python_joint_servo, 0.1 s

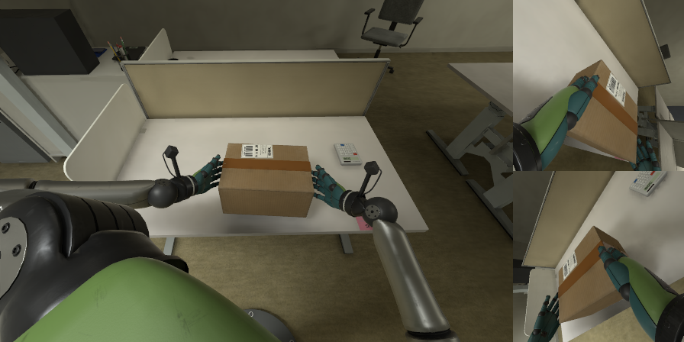R joints 32 8 -48 86 65 -50 72, 488 184 245, -39 91 -17, 80 24 -56, 32, tips 56 104 74, 28 145 94, 3 156 98, -18 145 95, -40 121 87. L joints -64 64 20 128 151 21 22, 390 368 245, 76 -63 -17, -46 -69 56, 32, tips 56 -104 75, 27 -145 94, 4 -157 98, -18 -147 94, -40 -123 85. Camera 110 48 766, 49 40 -77, 63 -78 0
right.servo_j([0.558, 0.135, -0.834, 1.499, 1.137, -0.877, 1.249])
right.gripper.move(0.032)
right.move_thumb(0.056, 0.104, 0.074)
right.move_index(0.028, 0.145, 0.094)
right.move_middle(0.003, 0.156, 0.098)
right.move_ring(-0.018, 0.145, 0.095)
right.move_little(-0.040, 0.121, 0.087)
left.servo_j([-1.114, 1.110, 0.354, 2.242, 2.636, 0.361, 0.376])
left.gripper.move(0.032)
left.move_thumb(0.056, -0.104, 0.075)
left.move_index(0.027, -0.145, 0.094)
left.move_middle(0.004, -0.157, 0.098)
left.move_ring(-0.018, -0.147, 0.094)
left.move_little(-0.040, -0.123, 0.085)

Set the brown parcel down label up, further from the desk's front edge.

right.servo_j([0.564, 0.114, -0.837, 1.468, 1.223, -0.885, 1.174])
right.gripper.move(0.017)
right.move_index(0.027, 0.138, 0.103)
right.move_middle(0.008, 0.140, 0.115)
right.move_ring(-0.015, 0.139, 0.102)
right.move_little(-0.041, 0.123, 0.083)
left.servo_j([-1.070, 1.092, 0.336, 2.228, 2.607, 0.285, 0.387])
left.gripper.move(0.017)
left.move_thumb(0.056, -0.103, 0.075)
left.move_index(0.028, -0.137, 0.103)
left.move_middle(0.008, -0.137, 0.117)
left.move_ring(-0.018, -0.140, 0.102)
